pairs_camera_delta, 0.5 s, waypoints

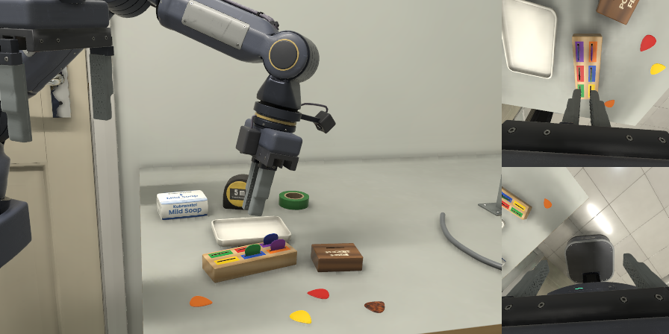R -198 -52 535, -3 96 29, -39 26 -88, 110. L 4 57 756, -24 95 19, 37 27 -89, 13. Camera 378, 2 -96 -29

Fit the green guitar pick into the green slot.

R: position x=+0 y=+0 z=+0 | L: position x=+1 y=+56 z=+7 rotation rx=+0.3 ry=-5.2 rz=-0.1
